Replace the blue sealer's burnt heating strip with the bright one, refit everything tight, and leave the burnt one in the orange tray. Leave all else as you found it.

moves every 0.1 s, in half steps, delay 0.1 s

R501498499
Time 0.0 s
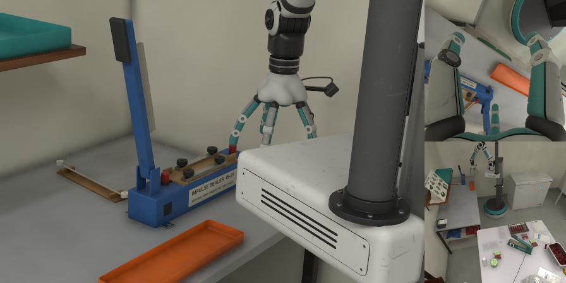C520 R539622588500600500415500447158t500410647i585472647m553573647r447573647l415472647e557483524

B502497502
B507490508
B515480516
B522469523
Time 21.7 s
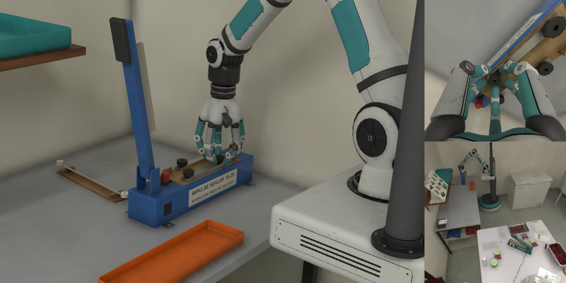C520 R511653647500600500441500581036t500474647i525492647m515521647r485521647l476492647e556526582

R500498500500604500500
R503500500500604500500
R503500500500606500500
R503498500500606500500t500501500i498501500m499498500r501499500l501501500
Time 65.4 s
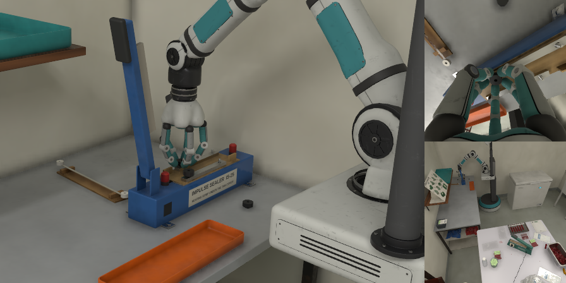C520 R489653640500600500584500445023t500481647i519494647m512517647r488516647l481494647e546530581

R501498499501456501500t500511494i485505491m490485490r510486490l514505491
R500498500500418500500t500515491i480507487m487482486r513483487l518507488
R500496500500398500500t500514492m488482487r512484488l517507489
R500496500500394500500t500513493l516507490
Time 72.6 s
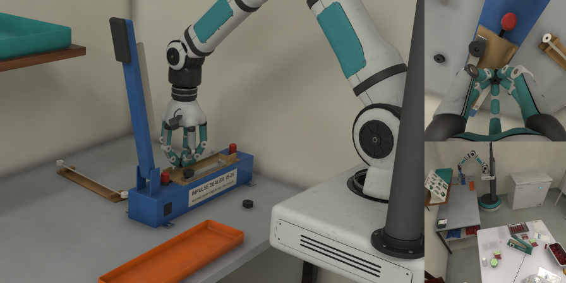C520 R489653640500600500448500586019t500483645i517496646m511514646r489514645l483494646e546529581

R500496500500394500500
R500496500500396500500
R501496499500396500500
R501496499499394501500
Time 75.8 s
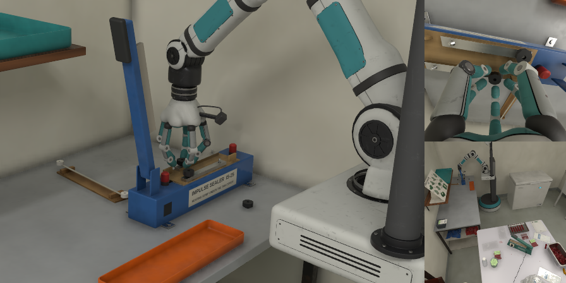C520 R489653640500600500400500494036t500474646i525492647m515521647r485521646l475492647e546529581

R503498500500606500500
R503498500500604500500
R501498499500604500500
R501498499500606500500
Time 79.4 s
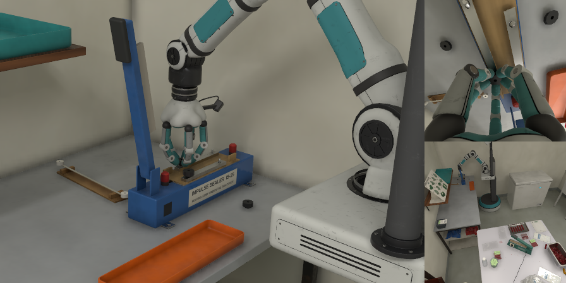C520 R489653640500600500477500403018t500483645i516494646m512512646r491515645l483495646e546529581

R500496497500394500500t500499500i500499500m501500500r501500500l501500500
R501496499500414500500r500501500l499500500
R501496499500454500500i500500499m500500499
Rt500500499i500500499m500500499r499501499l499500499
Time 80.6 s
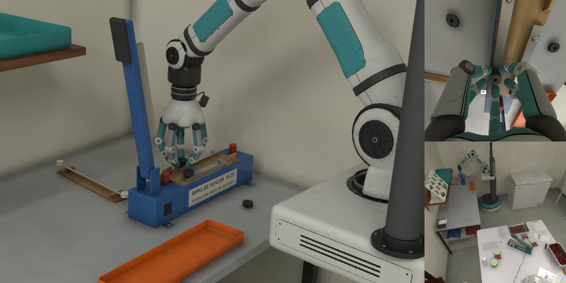C520 R489653640501600500503500400035t500475646i525492647m516521647r485521646l476493646e546529581

R501498499501606501500
R503498500499606501500
R501498501499606501500
R501498501500604500500
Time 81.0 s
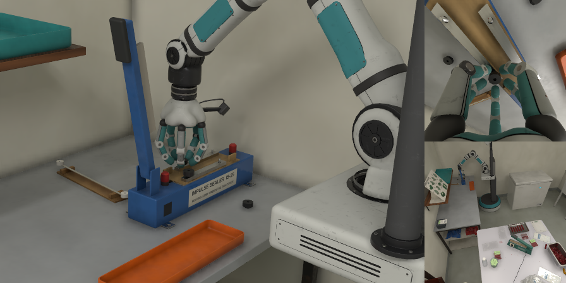C520 R489652639500600500431500427035t500474647i524492647m515520646r485521647l475492647e546529581

R503498500500604500500
R503498500500606500500
R503498500500606500500
R501498499500606500500
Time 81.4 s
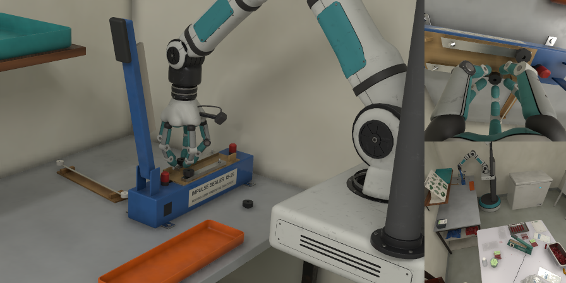C520 R489652640500600500400500496035t500474647i524492647m515520646r485521647l475492647e546529581

R501498499499606501500
R503498500499606501500
R503498500500604500500
R503498500500604500500
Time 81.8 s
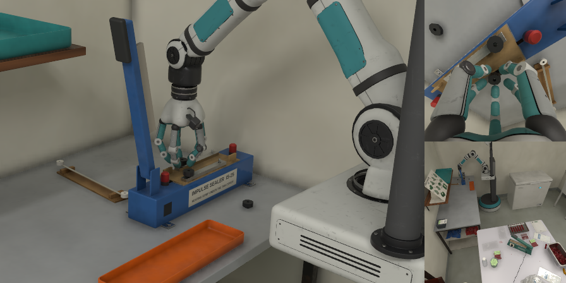C520 R489652639500600500427500568035t500474647i524492647m515520646r485521647l475492647e546529581

R503498500500606500500
R503498500500606500500
R501498501500606500500
R501500499500606500500
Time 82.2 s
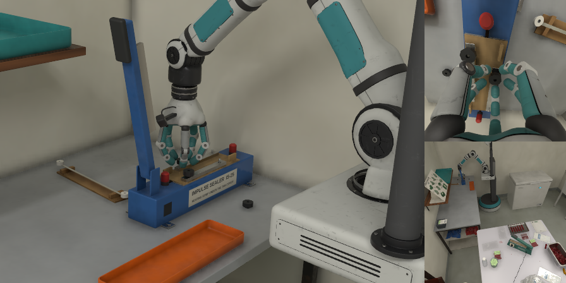C520 R489652640500600500496500600035t500474647i524492647m515520646r485521647l475492647e546529581

R503500500501606501500
R503498500501604501500t500502500i497501500m499499500r501498500l503501500
R503496500500604500500t500506500i495502500m497496500r503496500l505502500
R501498499499606501500t500505500i494502500m495493500r505493500l505502500
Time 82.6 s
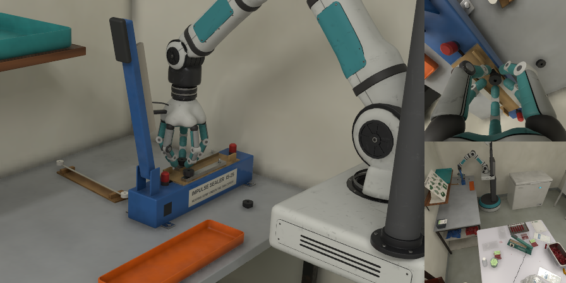C520 R489653640500600500567500574035t500475647i524492647m515520646r485521647l476492647e546529581

R501500499500606500500t500505500i494502500m497496500r503496500l506502500
R503498500500606500500t500505500i494502500m497496500r503496500l506502500
R501498499500558500500t500502499i497501498m498498498r502497498l503501498
R503498500501476501500t500506496i490504494m493492494r506490494l509503494
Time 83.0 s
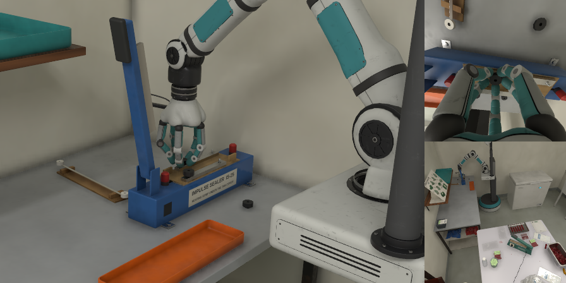C520 R489653640500600500600500505023t500481647i518494648m512516647r489517647l482494647e546529581

R503498500501416501500t500511493i483506488m489486489r511484489l516505489
R501496499500396500500t500513492i480507487m488483488r513482487l518506488
R500496500500394500500r513483488l517506489
R500494500500394500500i482507488
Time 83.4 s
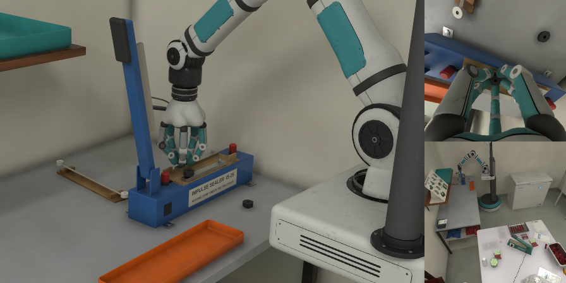C520 R489653640500600500589500546020t500483645i516494646m510515645r489515646l484495645e546529581

R501494499500394500500i482507489
R500494500500394500500
R500494500500394500500
R500494500500394500500
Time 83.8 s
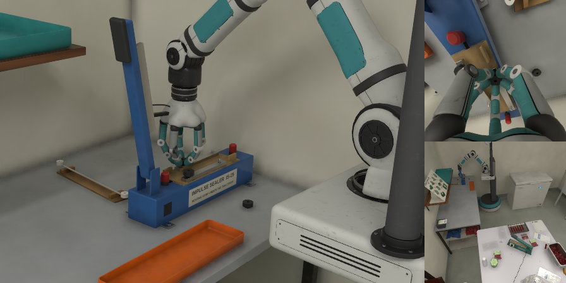C520 R489653640500600500531500595020t500483645i516494646m510514645r489515646l483495645e546529581

R500494500499396501500
R500494500499396501500i483507489m491484489r513483487
R500494500500394500500
R500494500501394501500
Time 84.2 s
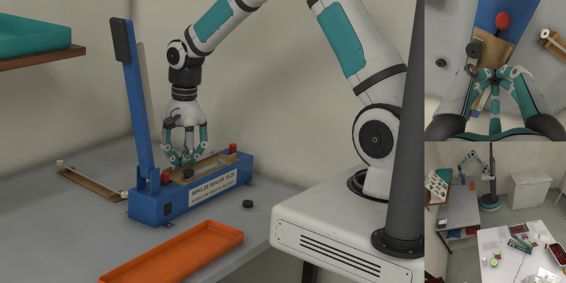C520 R489653640500600500456500590019t500483645i516494646m510514645r489515646l483494645e546529581

R500494500500394500500
R500494500500394500500
R500494500500394500500
R500494500500394500500
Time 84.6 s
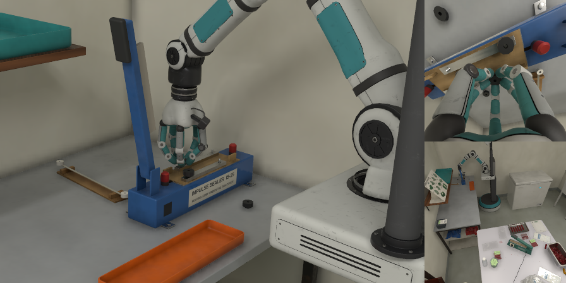C520 R489653640500600500405501532019t500482645i516493646m510514645r489515646l483494645e546529581

R500494500500394500500
R500494500500394500500
R500494500501394501500
R501494499500394503500
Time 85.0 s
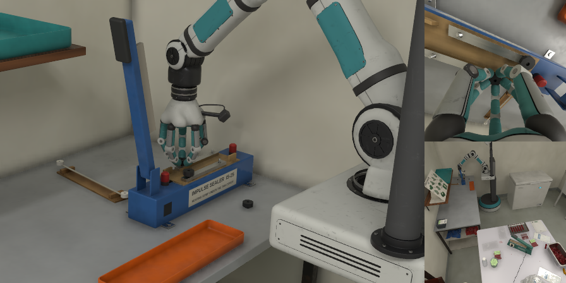C520 R489653640501600500410501456019t500482645i516493646m511514645r490515646l484494645e546530581

R501492499500396500500
R500492500500396500500
R501494499500394500500
R503494500500394500500
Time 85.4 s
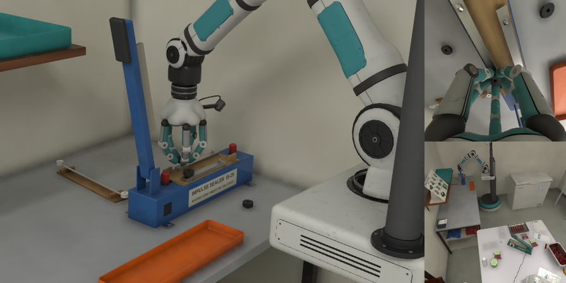C520 R489652640500600500467500406019t500482645i516493646m511513645r490515646l484495645e546529581

R501496499500394500500
R501496499500400500500i483509488m490485490r511483488l516505490
R503496500500434500500
R503498500500474500500
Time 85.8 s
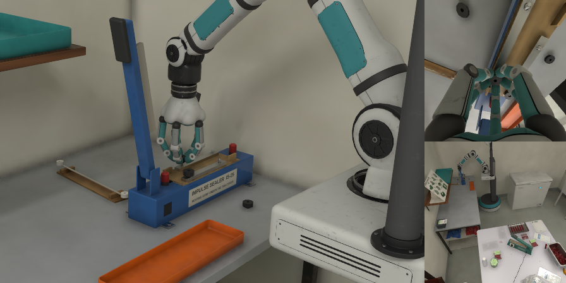C520 R489651639500600500542500409019t500482645i516493646m511513645r490515646l484495645e546529580

Rt500511495i485509491m491488492r510485490l514503493
Rt500508496i489508493m493490494r508488492l511502495
R503494500
R504470498500504500500
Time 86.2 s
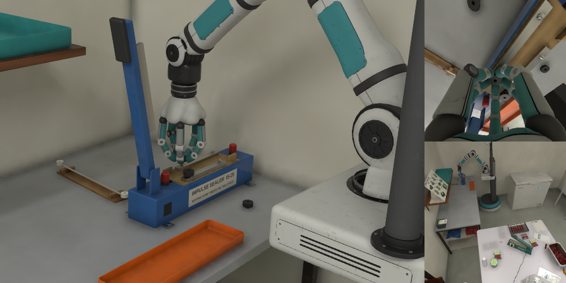C520 R489651640500600500552500415019t500482646i516493646m511514645r490515646l483494645e546529580

R508444494500512500500
R526452477501546501500
R543480461500584500500
R552496453499602501500t500510494i487507492m493489493l512503493
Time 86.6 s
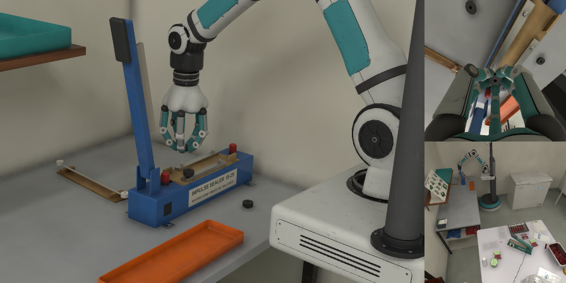C520 R491643637500600501539500408020t500482646i516493646m511514645r489515646l483494646e550525576

R551500452499606501500t500512493i484508490m491486491r511485489l515504491
R552500450500608500500t500513493i482509489m490485490r512483488l517505490
R552502450499608499500
R552510453499606499500
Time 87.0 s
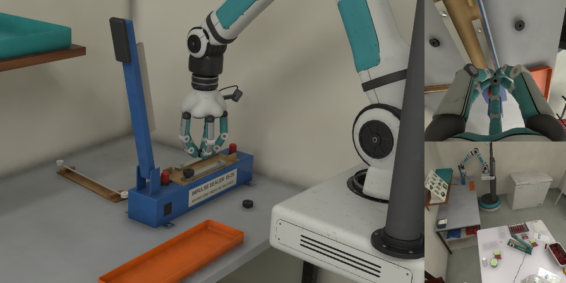C520 R501643627500600501463500407019t500482645i516493646m511514645r490515646l484495645e558519568

R550520456500606500500i483509489
R543534461500606500500
R536546465499608501500
R528556474499608501500
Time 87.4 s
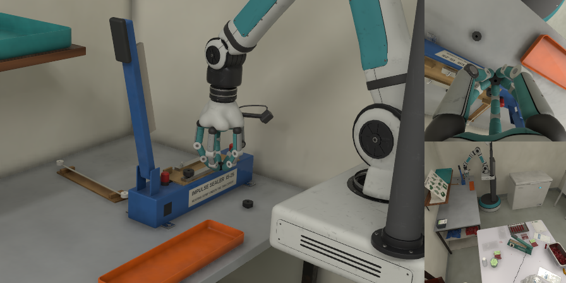C520 R511648617500600501408500460019t500483645i516493646m511514645r490515646l484495645e563516563

R522562482499606499500
R516566488499606499500
R509568492500608500500
R505566497501584501500
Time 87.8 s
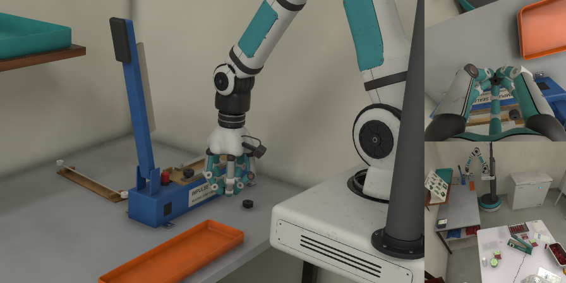C520 R516661613500600500407501538019t500483645i516493646m511514645r490515646l484495645e559518568

R504560498500544500500r512484488l515504491
R504542498500516500500t500506497i492504496m495493496r506492495l508502496
Rt500499500i500500501m500500501r500499500l501500500
R501500499i501500500m500501500r499500500l499500500
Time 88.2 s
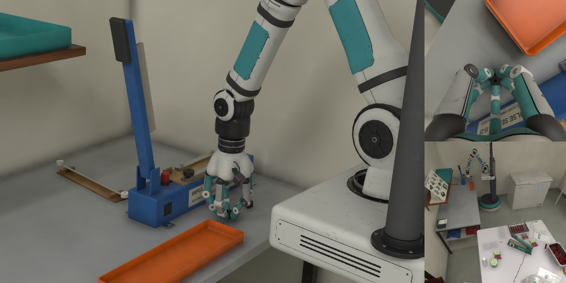C520 R517674613501600500430501571020t500482645i516493646m511514646r490515646l484495645e552523575

Rm500501500r499500500
Rt500500499i501500499m501500499r500500499l499500499
R501500501t500499499i501500499m501501499r500501499
Rt500495500i506499500m503504500r497504500l495498500
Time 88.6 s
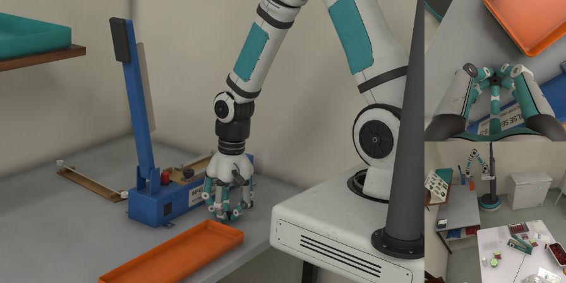C520 R517674612500600500430500571023t500481646i518493646m512516646r488516646l482494646e552524575

Rt500493501i507499500m504505500r496505500l494498501
Rt500495501m503504501
Rt500498501m501503501
Ri501500501r500500501
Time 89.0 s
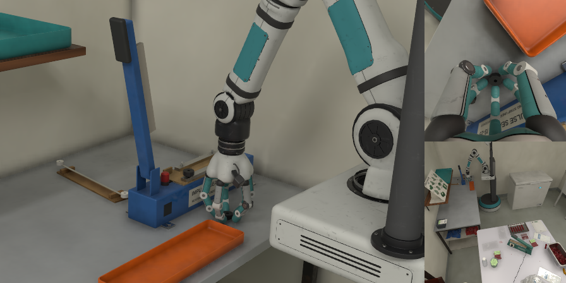C520 R517674613500600500430500571034t500474646i524492646m515520646r485521646l477493646e552524575

hold
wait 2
R503472500499504501500
R500442500499508501500
R495418503501524501500
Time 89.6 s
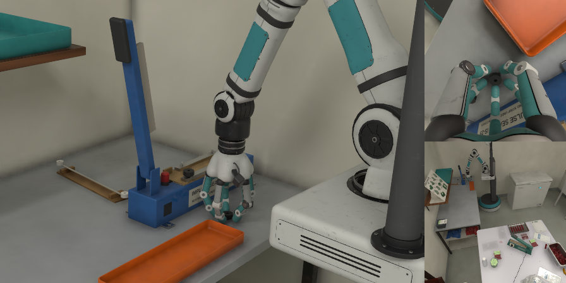C520 R517672613500600500430500572035t500474647i525491647m515521647r485521647l476492646e553523574

R486408507500540500500
R471406515500548500500
R452414524500550500500
R434434532500550500500
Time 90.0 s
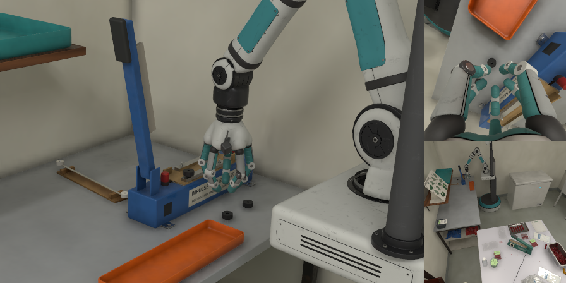C520 R513654614500600500451500587035t500474647i525491647m515521647r485521647l476492646e562516565

R424454537499548499500
R427474537499542499500
R438488531500534500500
R466496518500520503500
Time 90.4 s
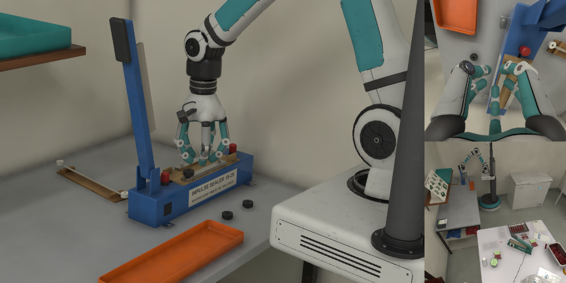C520 R498643622501600500484500599035t500474647i525491647m515521647r485521647l476492646e557518567

R490496505500508503500
hold
R504498498
hold
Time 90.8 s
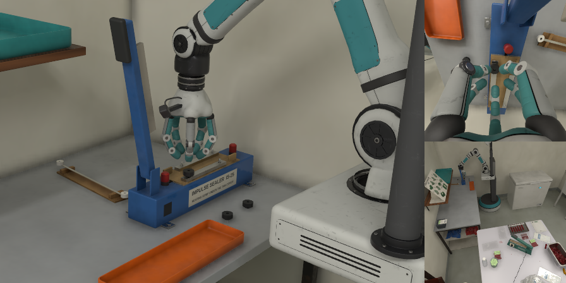C520 R493642624500600500493500600035t500474647i525491647m515521647r485521647l476492646e554520568

hold
R504522501
R507544501t500502500i498501500m499498500r501498500l501500501
R506552500t500505500i495502500m497496500r503495500l504501501
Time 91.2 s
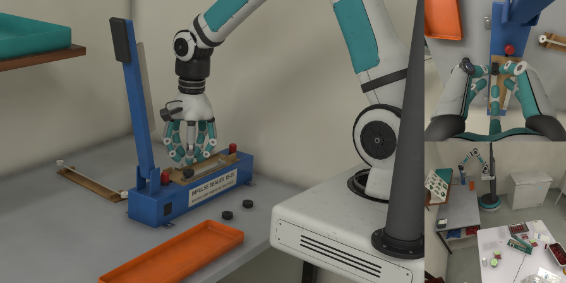C520 R493646624500600500493500600035t500474647i525492647m515521647r485521647l476492646e554520569

R503542500t500508500i495502500m495493500l507502500
R503522500t500505500i494502500m497496500r504495500
R503506500t500505500i494502500m497495500r504495500l506502500
Rt500501499i498501499m499499499r501499499l501500499
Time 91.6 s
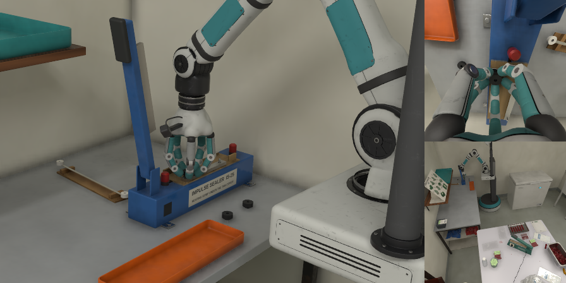C520 R494653624500600500493500600023t500480647i519494647m512516647r488516647l482494647e550523572

R503500500500492500500t500507497i492503495m494492495r505493495l508503496
R503500500500456500500t500512493i485505490m490486490r510486490l515505491
R503498500500418500500t500515491i480506487m487482487r513482487l519506488
R503496500500398500500i482505489m489482488
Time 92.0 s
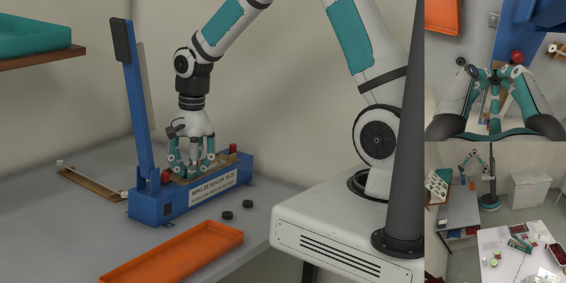C520 R494654624500600500471500596020t500482646i517495646m510515646r489515646l484494646e550523572

R503496500500394500500t500514492r512484488l517507489
R503496500500394500500
R503496500500396500500
R503496500500396500500
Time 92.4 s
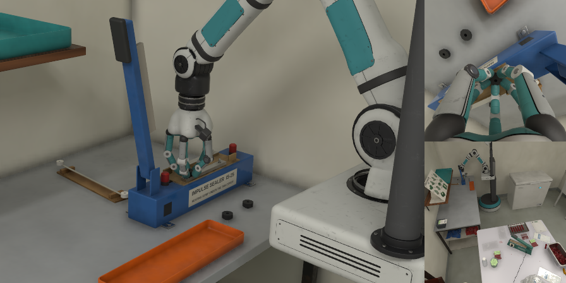C520 R494654624500600500412500548019t500482646i517495646m509515646r489514646l484494645e550523573

R503496500500394500500
R503496500500394500500m491481488
R503496500500394500500
R504496498500394500500
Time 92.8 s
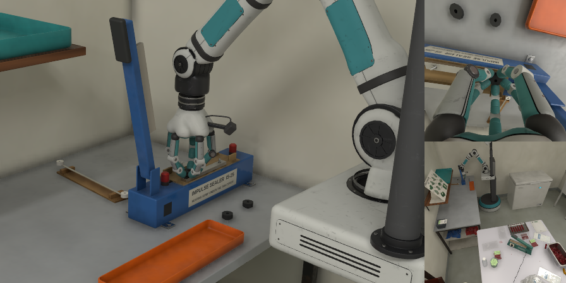C520 R493654624500600500404500473019t500482646i517495646m510515646r490514646l484494645e550523573

R504496498500394500500
R504496498500396500500i482503490l516508490
R504496498500396500500
R504496498500394500500t500509495i489502494m494488493r507490493l510505494
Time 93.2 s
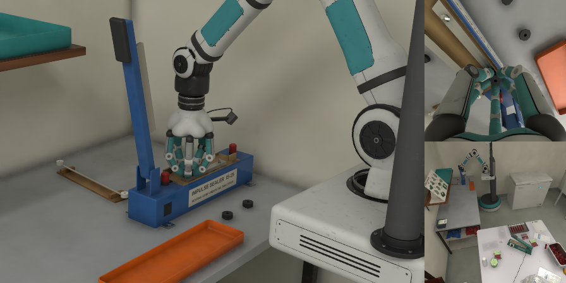C520 R493653624500600500450500413019t500482646i517494646m510515646r490515646l484495646e550523572

R504496498500394500500t500502499i498501499m499498499r501498499l502500499
R504496498500394500500t500499500i501501500m500501500r499500500l500499500
R503496500500394500500r500501500
R503498500500414500500i501500500m501501500l500501500
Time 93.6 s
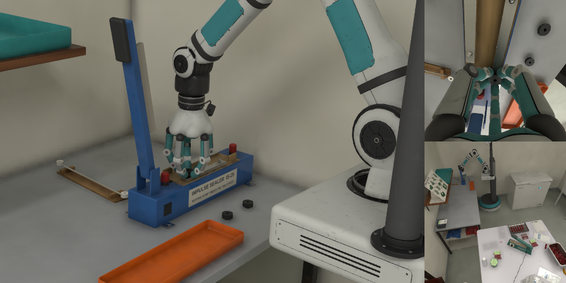C520 R493653624500600500526500403023t500480647i518494646m510516646r488515647l482493646e550523572

R503498500500490500500t500500499r500501499l500501499
R503498500500564500500t500496499i504498499m503503499r498503499l496500499
R503498500500600500500t500494500i505498500m504504500r497505500l493499499
R503498500500606500500i505498501l493499500
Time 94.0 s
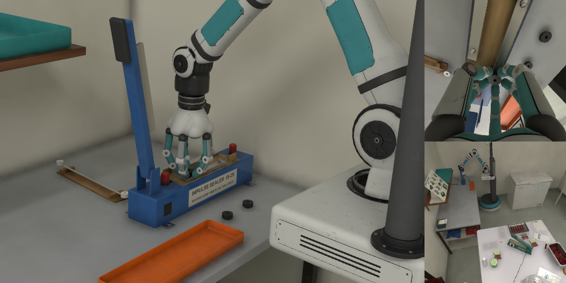C520 R494653624501600500519500402027t500478646i520494645m511518646r488517646l480493646e550523572

R503498500500606500500m503502501r498503501l496499501
R501498501501606501500
R501498501501606501500
R503498500500606500500
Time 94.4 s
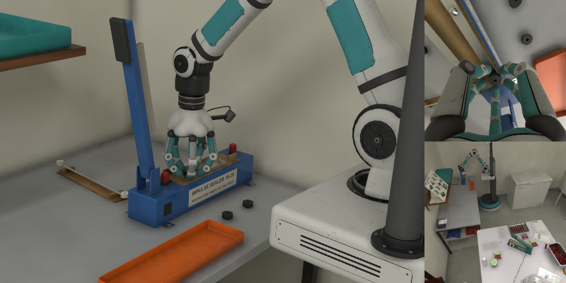C520 R494653624500600500444500417035t500474646i524492647m515521647r485521647l475492646e550523572

R503500500499606501500
R503500500499604501500
R503498500500604500500
R503498500500606500500i501500500
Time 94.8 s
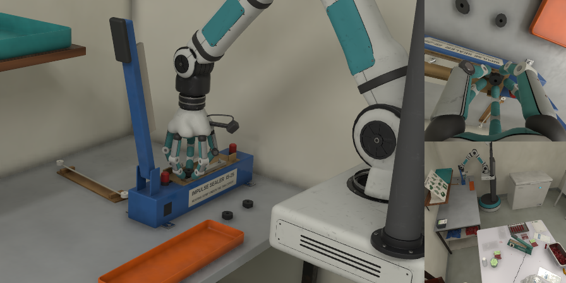C520 R494653624500600500402500480035t500474646i524492647m515521647r485521647l475492646e550523572

R501498499500606500500
R503498500500606500500
R503498500500606500500
R503498500499606501500t500501500i498500500m499498500r501498500l501500500
